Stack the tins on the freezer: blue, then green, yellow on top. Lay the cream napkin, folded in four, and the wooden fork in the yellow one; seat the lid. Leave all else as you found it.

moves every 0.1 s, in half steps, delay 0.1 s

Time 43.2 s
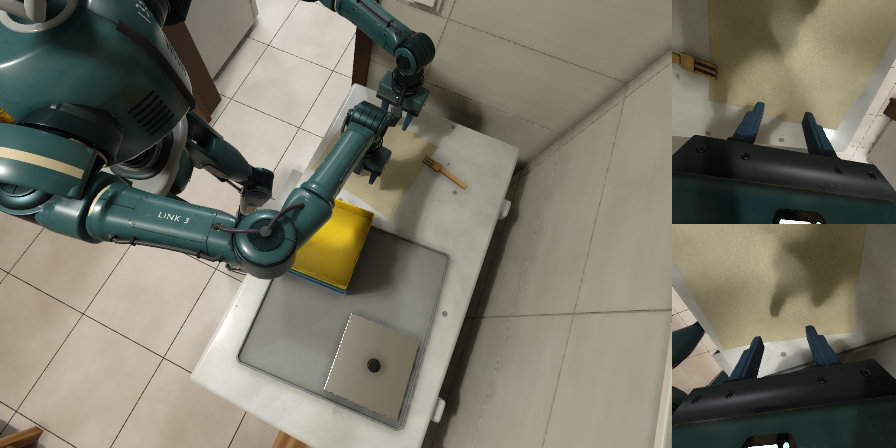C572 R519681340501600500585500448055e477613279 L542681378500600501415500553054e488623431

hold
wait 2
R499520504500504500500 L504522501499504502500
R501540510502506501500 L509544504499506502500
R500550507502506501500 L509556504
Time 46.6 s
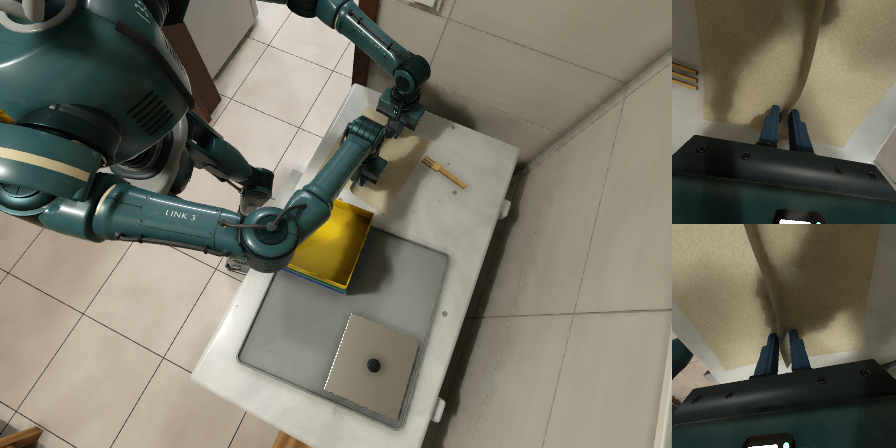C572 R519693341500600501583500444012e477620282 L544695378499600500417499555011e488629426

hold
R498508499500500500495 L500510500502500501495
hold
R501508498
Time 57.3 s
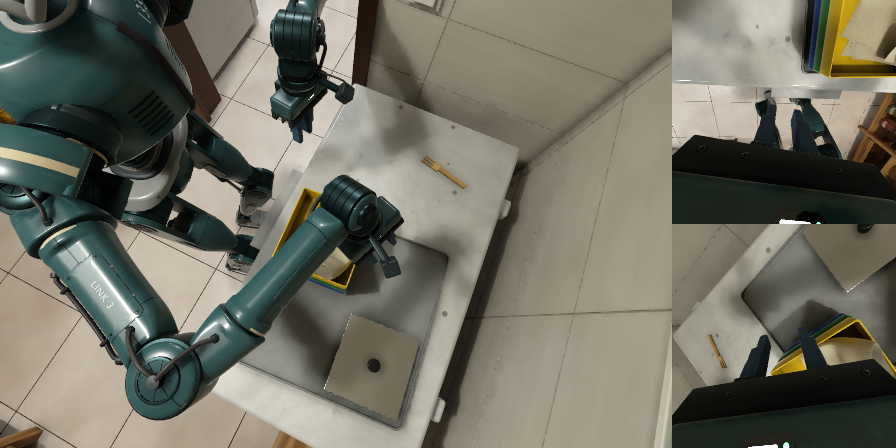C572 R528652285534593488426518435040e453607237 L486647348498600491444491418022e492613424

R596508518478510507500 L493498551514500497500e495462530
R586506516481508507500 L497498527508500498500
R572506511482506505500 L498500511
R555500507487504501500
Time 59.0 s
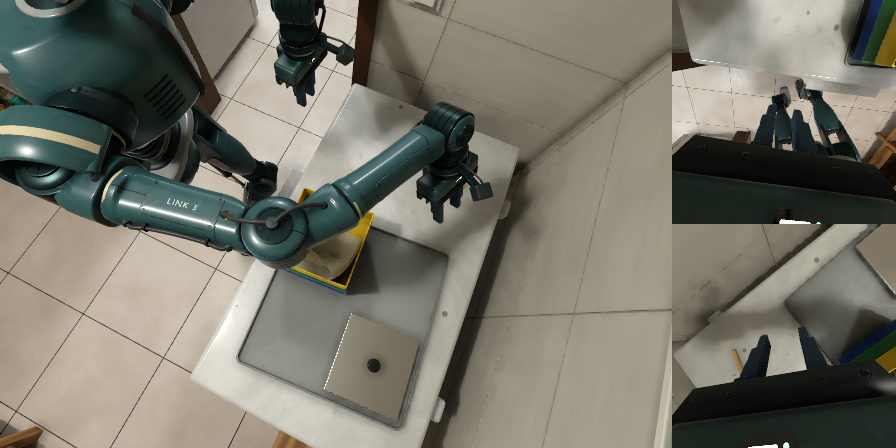C572 R561654308527591469424500434040e484604283 L488646371501600500449500414022e489604445

B512534535
B511531533
R498500499 B510526529
B507520522
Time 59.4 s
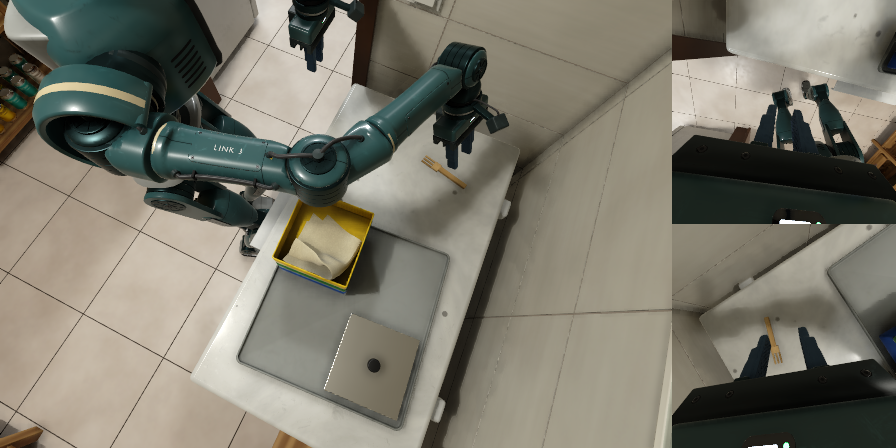C572 R571654339530591472431500427040e497604306 L493646394500600500458500409022e486604468

B505513514
R499500497
L499500497
hold
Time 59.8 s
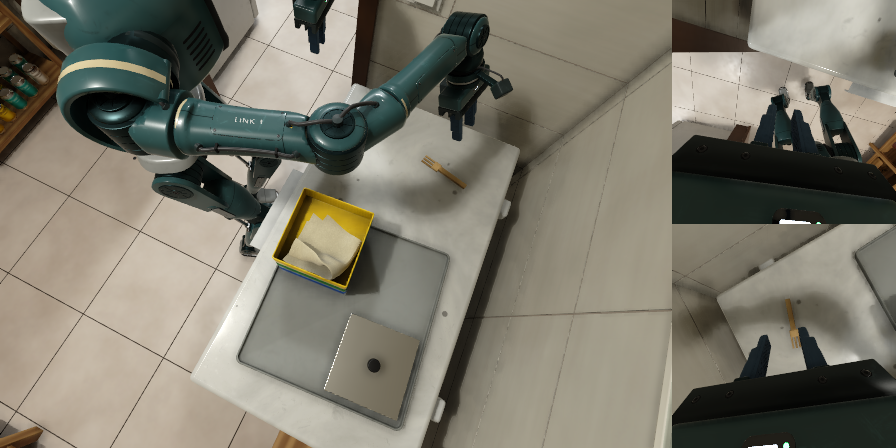C572 R575654353531591473435500424040e503604316 L494646404500600500462500407022e484604478

hold
hold
hold
hold
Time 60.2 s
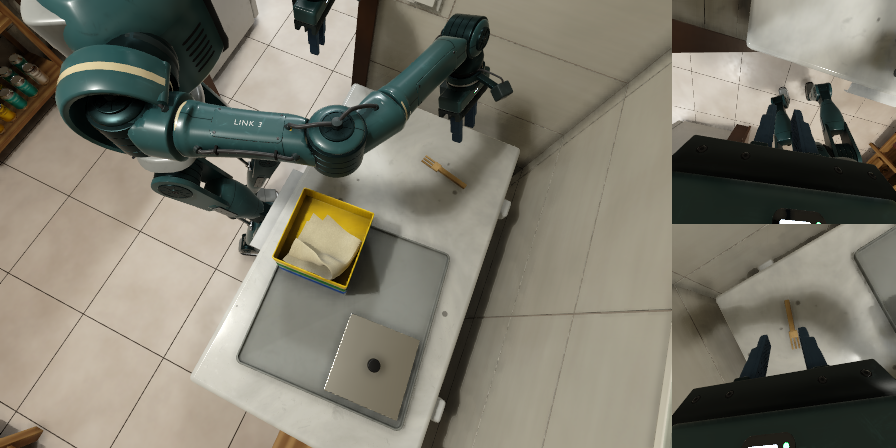C572 R575654352531591473435500424040e502604316 L494646403500600500462500407022e484604477

R500504500
R501524503
R501548503500498500500
R499564502
R500566500
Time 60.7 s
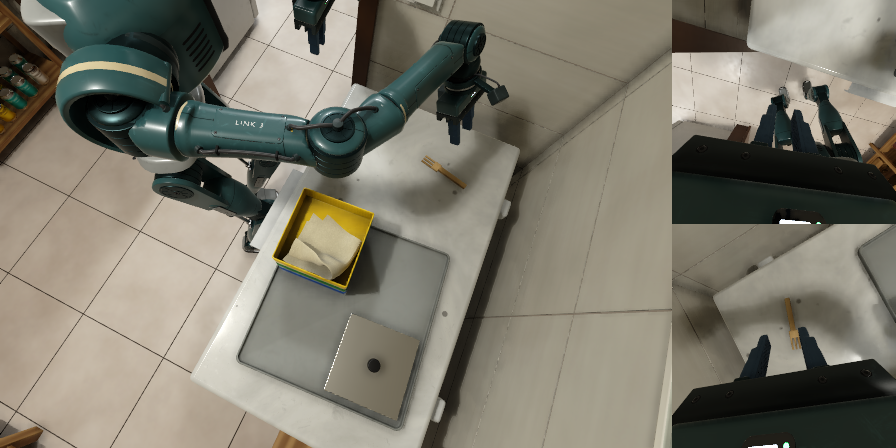C572 R575659352531591474435500424040e503607316 L494646403501600500462500407022e484604477

R500554500
R500538500
R500520500
R500508500
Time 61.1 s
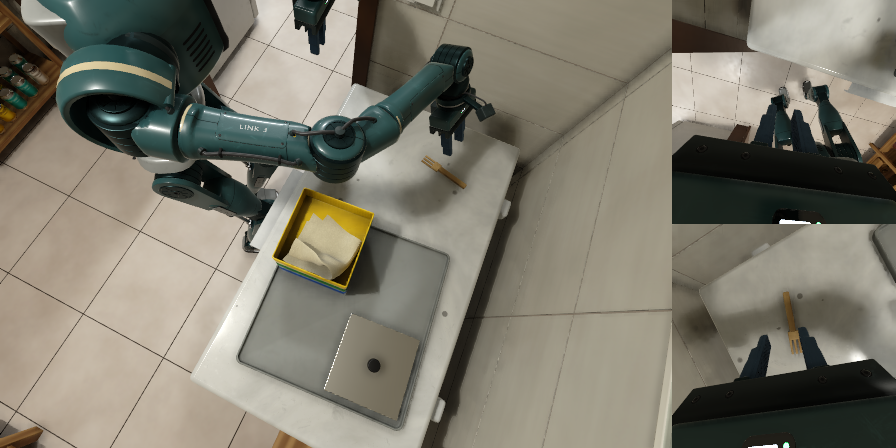C572 R575670352531591474435500424040e502612317 L494646403500600500462500407022e484604477

hold
hold
R504522491500504500496
R507544478500506500500
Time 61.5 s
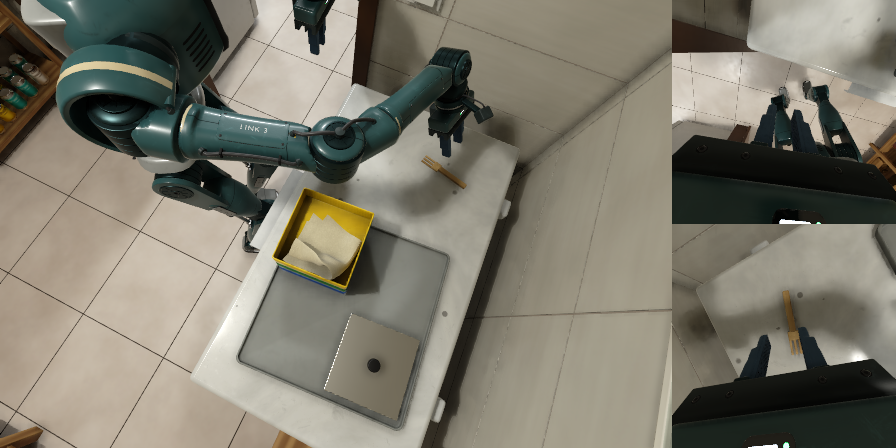C572 R575671352531591474435500424040e502613317 L494646403501600500462500407022e484604477

R509560475499508502500
R509560475500508500500
R504558486500506500500
R503552492
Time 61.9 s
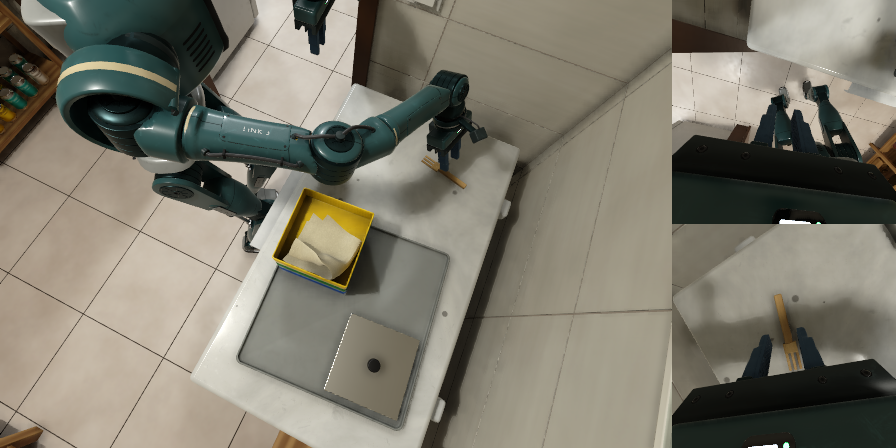C572 R577683347529591472431500428036e502618319 L494646403500600500462500407022e484604477

R501544498
R500534500
R499520502
hold
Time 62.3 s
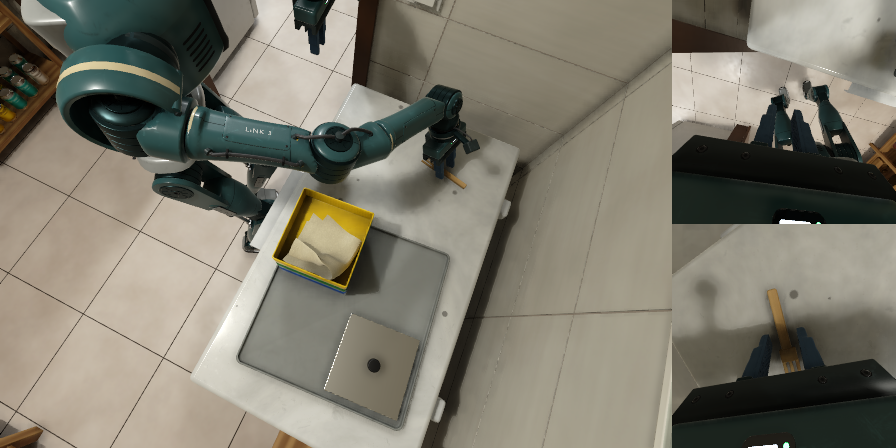C572 R577692347529591471430499428036e501623322 L494646403501600500462500407022e484604477

hold
hold
R501500498500500500464
hold
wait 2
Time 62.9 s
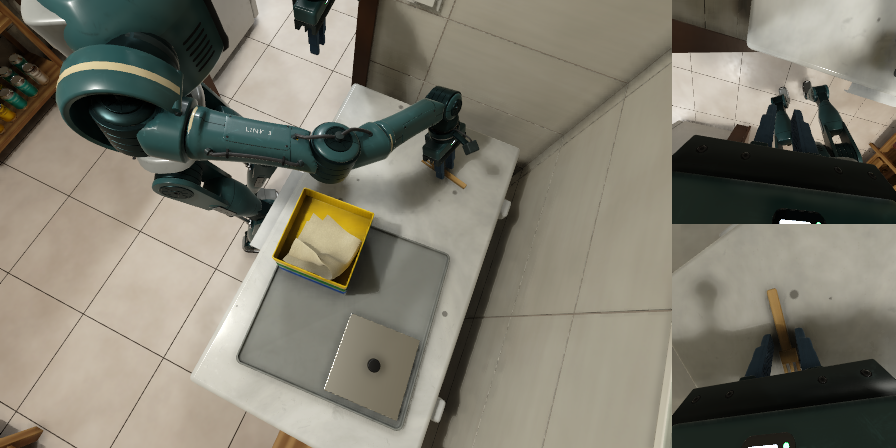C572 R577692347529591471430500428026e501623322 L494646403500600500462500407022e484604477

hold
hold
R500486500
R500458500
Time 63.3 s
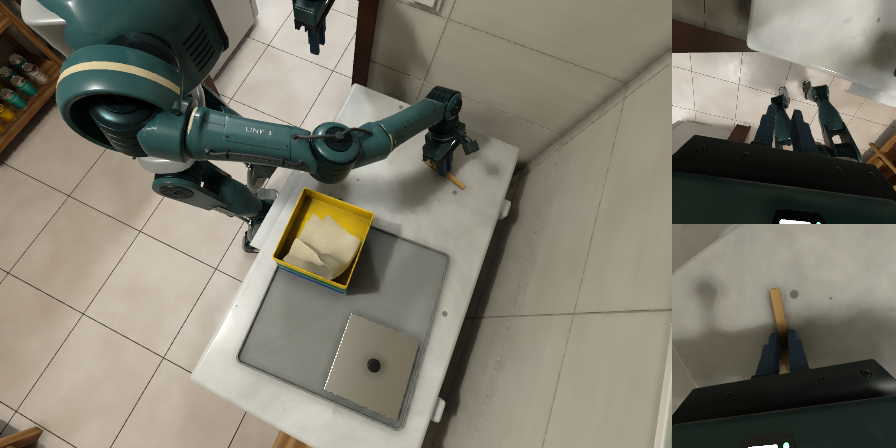C572 R577692347529591471431500428013e501623322 L494646403500600500462500407022e484604477

R500426500
R500402500
R498390499
R497384498
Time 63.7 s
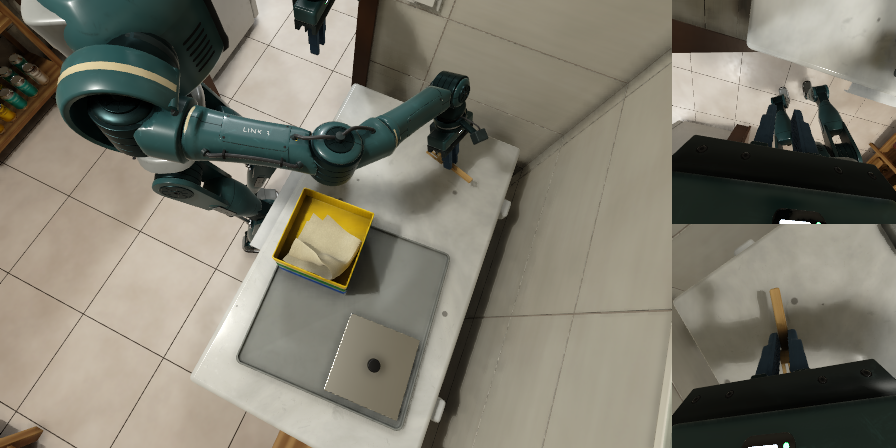C572 R577679347529591471431500428013e502617318 L494646403500600500462500407022e484604477

R484390487502504501500
R463400476502506501500
R439426458499510502500
R418456446501512503500
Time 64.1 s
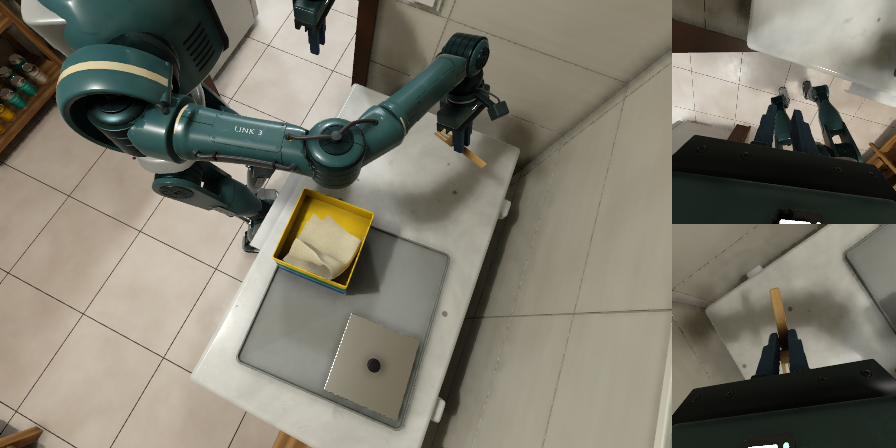C572 R573656344529591472429500429013e501606310 L494647404500600500462500407022e484604477

R407482437501514503500
R402496434501516503500
R400502434501516503500
R398504433501516503500
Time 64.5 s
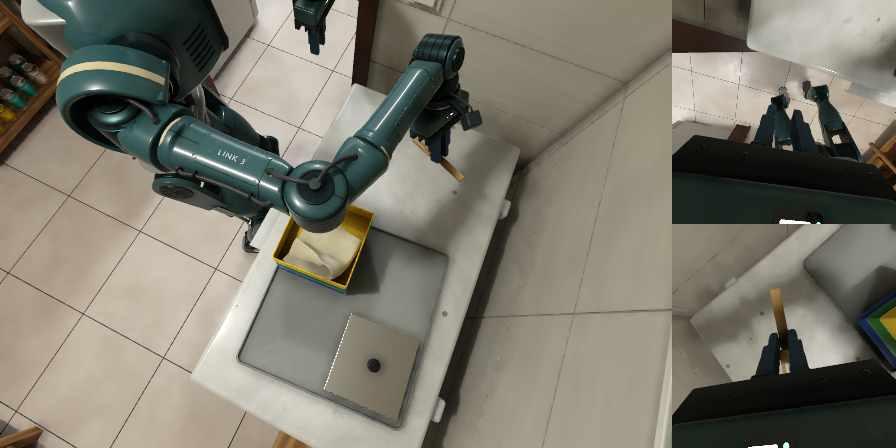C572 R555649332526591469423500436013e495603291 L494646403500600500462500407022e484604477

R399502431501516503500
R401504432501516503500e437500425
R400504434501516503500e432496429
R400504434501516503500
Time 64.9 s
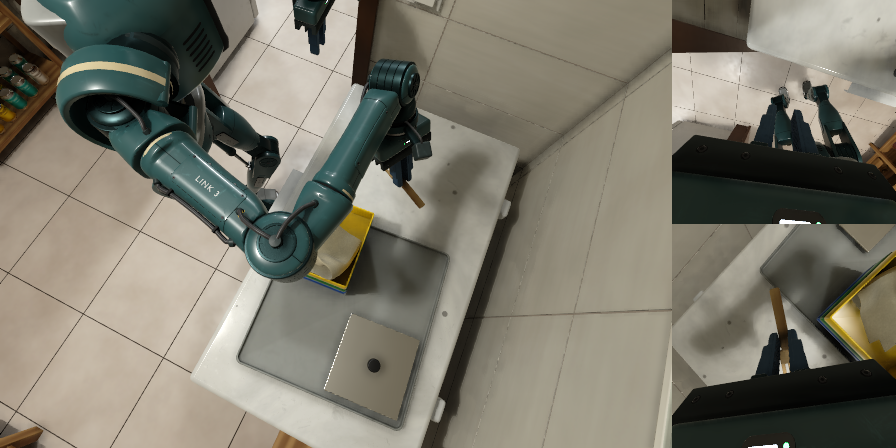C572 R535649318523592467417500445013e483604273 L494646403500600500462500407022e484604477

R400502434499516502500
R400502434500516500500
R405502437500516500500
R416502442499514502500
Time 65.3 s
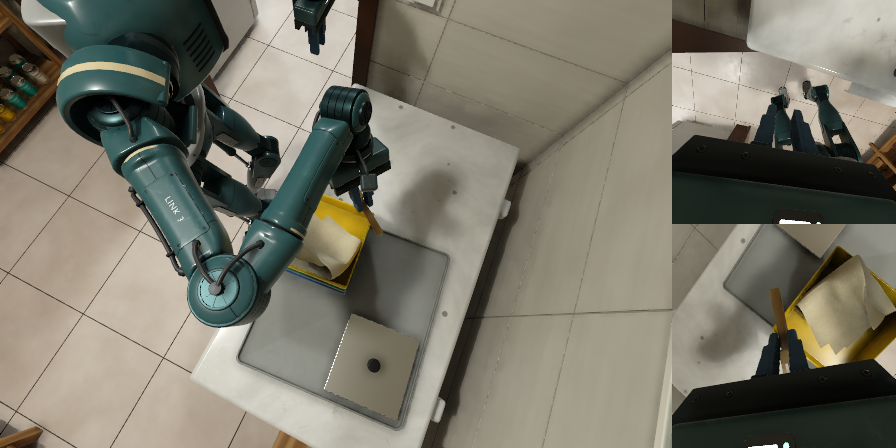C572 R514649305519591465411501454013e466604260 L494646403500600500462500407022e484604477

R434502454499510502500
R453502469501508503500
R472502481
R487502491
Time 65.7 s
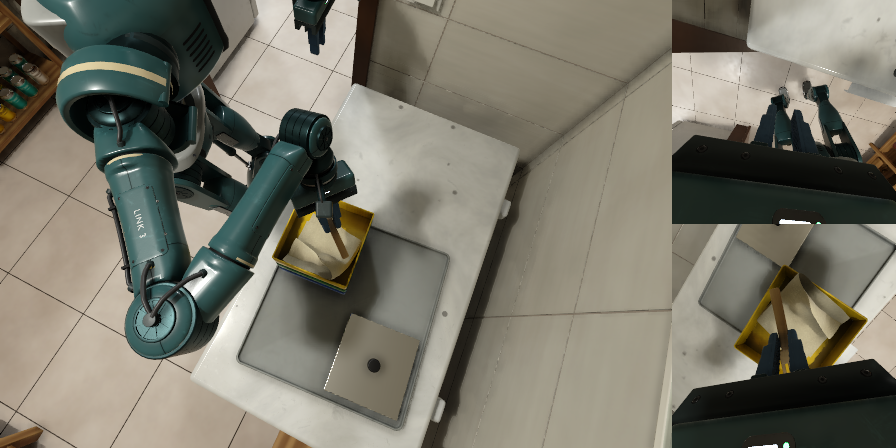C572 R500649295516591463408501461013e451604253 L494646403500600500462500407022e484604477

hold
R500500500
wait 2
R499506502500490500500
R499512502500476500500
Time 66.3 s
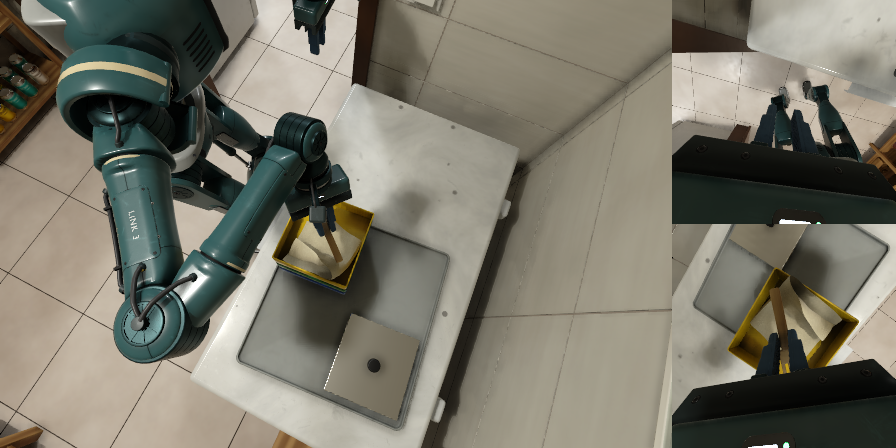C572 R498649294515592463408500462013e448604252 L494646403500600500462500407022e484604477

R496518502501462498500
R496522502501456498500
R495526504498456499500
R498530503498462499500
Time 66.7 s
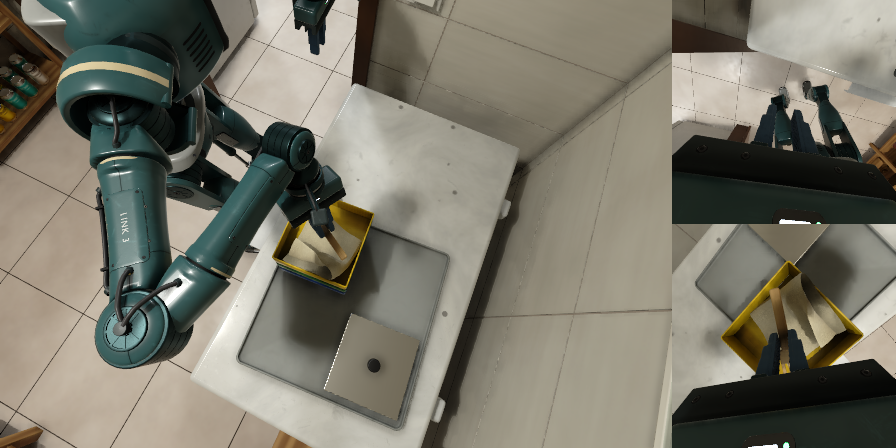C572 R497653294524592468419500441013e442605250 L494646403500600500462500407022e484604477

R497536501499472497500
R497540498501482498500
R494532491500490500500
R490522482500496500500
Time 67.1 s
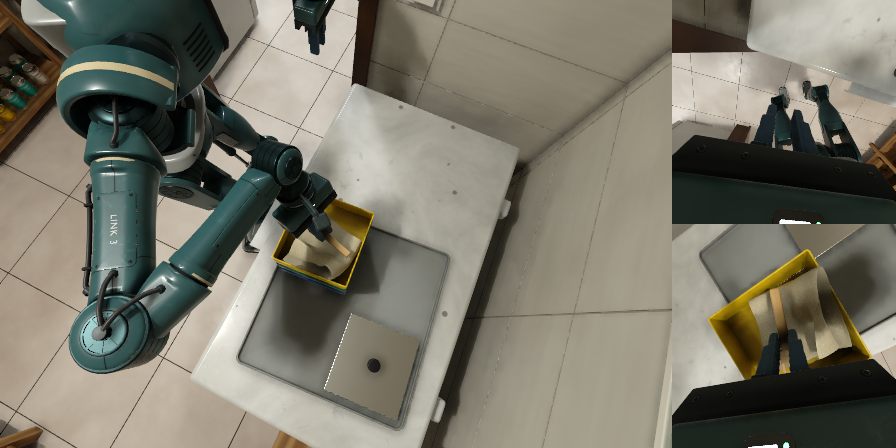C572 R497660294531591473434501425013e436605249 L494646403500600500462500407022e484604477

R489512473500498500500
R488506471500498500500
R489506473500498500500
R489506476500498500500
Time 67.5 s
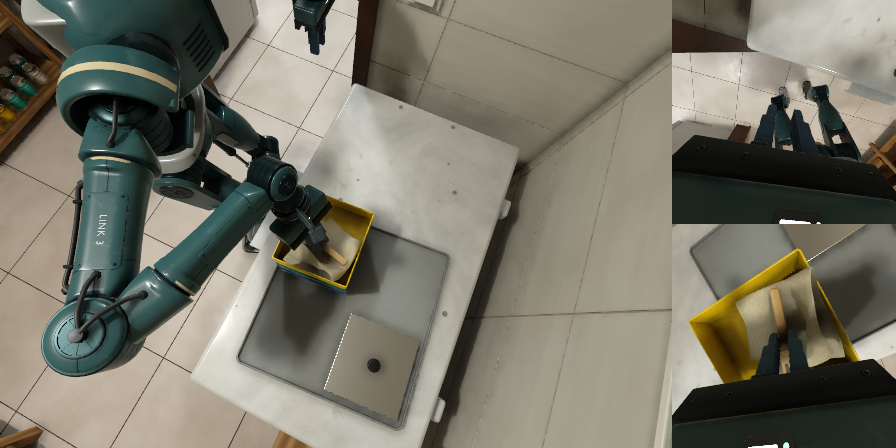C572 R495663290532591474436500423013e428604248 L494646403500600500462500407022e484604477

R492508483500496500500
R494508487
R497506493
R499502497
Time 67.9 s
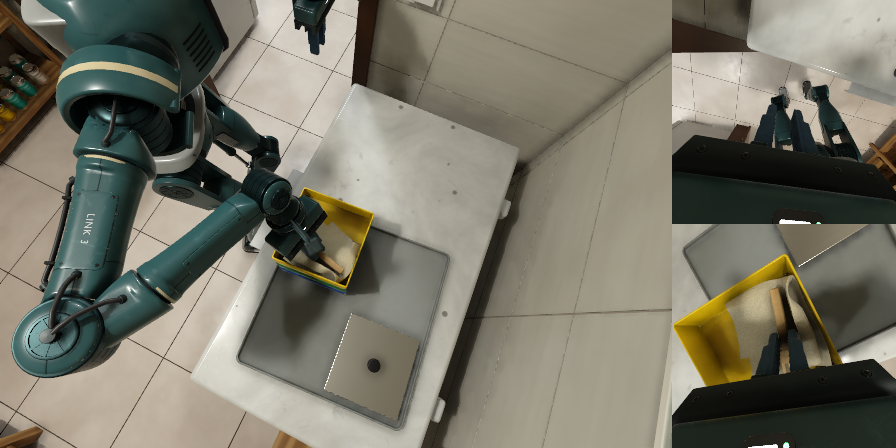C572 R493665286532591475438500422013e422603248 L494646403500600500462500407022e484604477

hold
hold
hold
R500502500500500500514
R500504500500500500512
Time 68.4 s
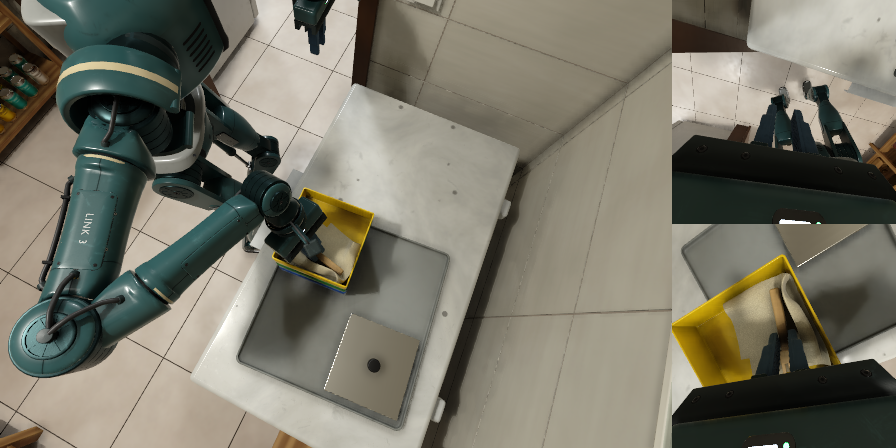C572 R493665285532591475438500422014e422603249 L494646403500600500462500407022e484604477

R500504500
R500498500e498506499
R500482500e496508499
R503466502502500501482
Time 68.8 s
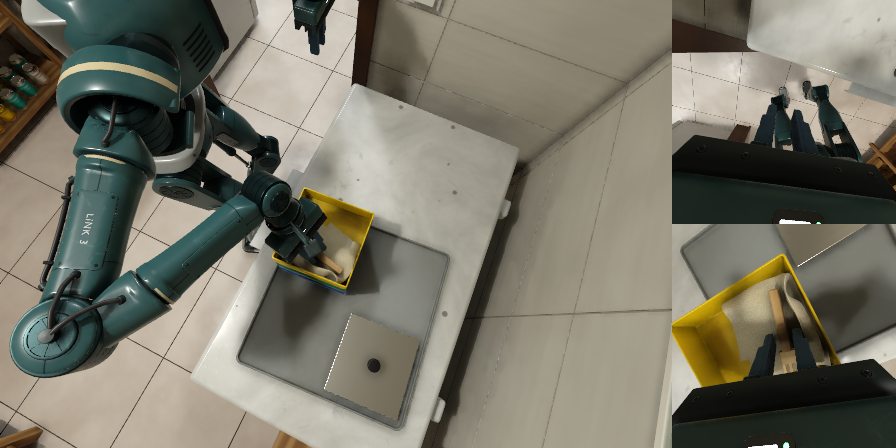C572 R493665285532591475438500422025e422603248 L494647403500600500462500407022e484605477

R513468513506500509500
R523480527512500518500
R531494537518500524500
R530502539520500525500
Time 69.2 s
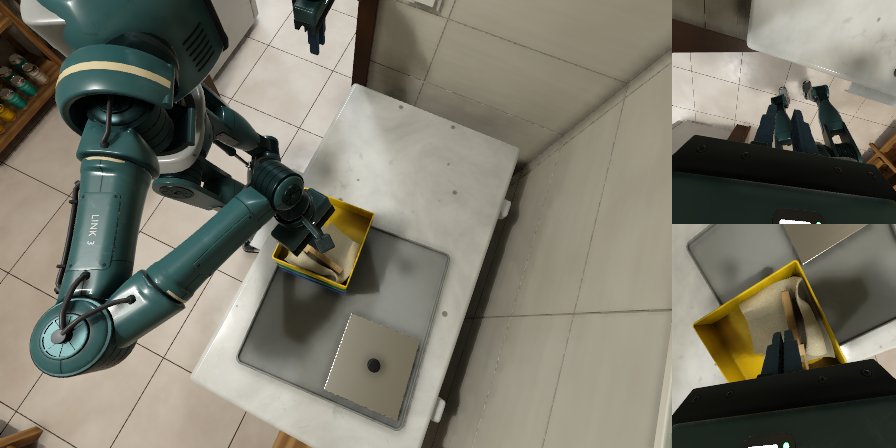C572 R496660289525595480438500422003e426604248 L494646403501600500462500407022e484604477

R525504531516500520500
R518504524510500514500
R510502514507500507500
hold
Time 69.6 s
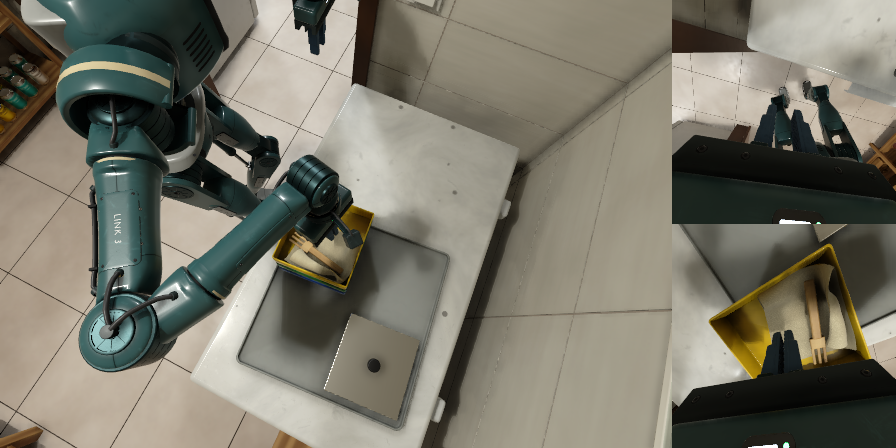C572 R501660295512599490438500422003e439605250 L494646403501600500462500407022e484604477

R500500500500500500500
hold
hold
R500516500
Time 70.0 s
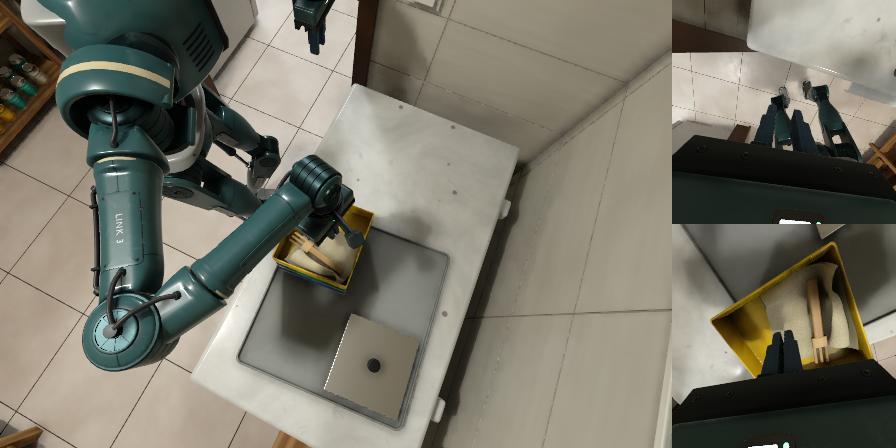C572 R501660296511599491438500422003e440605250 L494646403501600500462500407022e484604477

R499532502500498500500
R502532501
R500522500
R500516500500500500500
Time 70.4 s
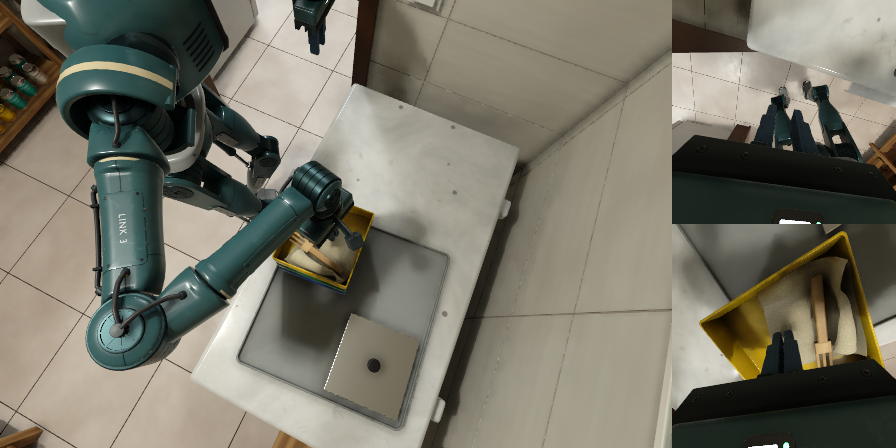C572 R501666296511599491438500421003e440606250 L494646403500600500462500407022e484604477

R499514502
R500508500
hold
hold
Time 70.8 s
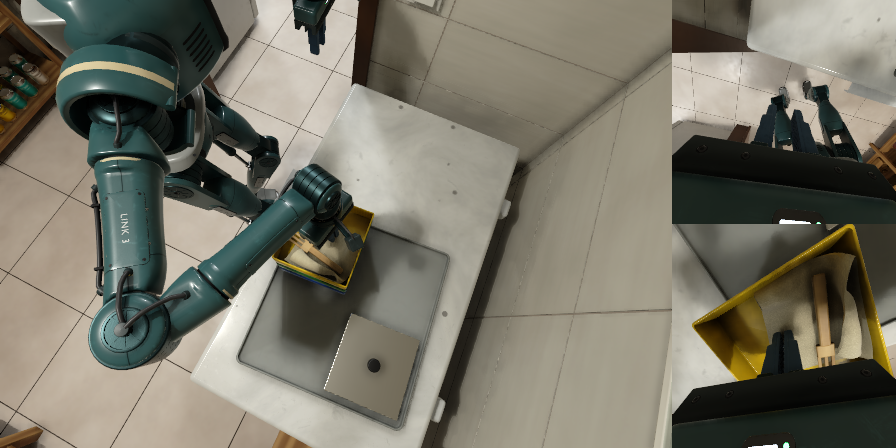C572 R501668296511599491438500421003e441606250 L494646403500600500462500407022e484604477

hold
R500502500
R500504500
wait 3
R495502504500496500500
R487502508500494500500
R480502513502490501500
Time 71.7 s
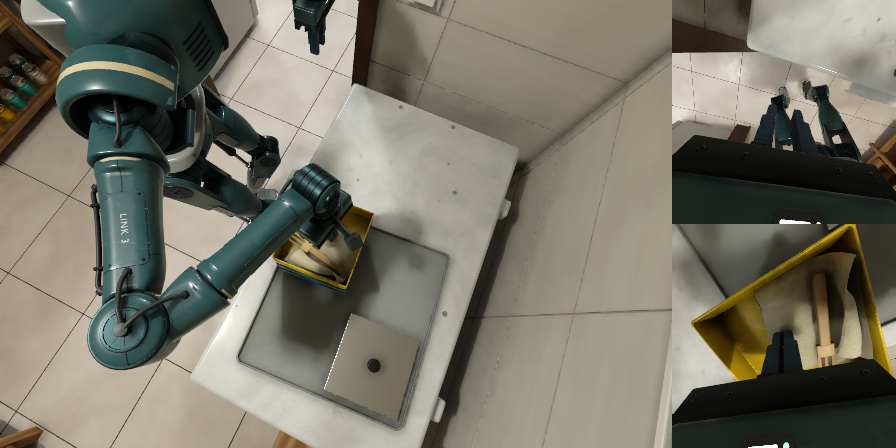C572 R500668296512599491440500420003e440606250 L494646403500600500462500407022e484604477

R478502515502488501500
R480502513500490500500
R483502511500492500500
hold
